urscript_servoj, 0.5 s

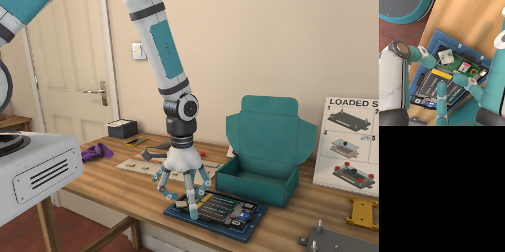R joints 31 36 125 2 20 8, 412 -206 54, -1 2 -100, 76 -65 -1, 39, tips 0 -28 132, 112 -37 129, 16 22 133, -16 22 132, -113 -37 129. Torso joints 742. Base. Camera -210 -449 442, 91 32 -27, 32 -95 -4
servoj([0.5366, 0.6227, 2.1750, 0.0306, 0.3558, 0.1360])
rq_move(192)
set_thumb([0.000, -0.028, 0.132])
set_index([0.112, -0.037, 0.129])
set_middle([0.016, 0.022, 0.133])
set_ring([-0.016, 0.022, 0.132])
set_little([-0.113, -0.037, 0.129])
set_torso([0.742])
set_base([0.000, 0.000, 0.0000])

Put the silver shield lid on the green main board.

servoj([0.5789, 0.6554, 2.1292, 0.1950, 0.4496, 0.2925])
set_index([0.112, -0.036, 0.129])
set_middle([0.016, 0.023, 0.132])
set_ring([-0.017, 0.022, 0.132])
set_little([-0.113, -0.037, 0.130])
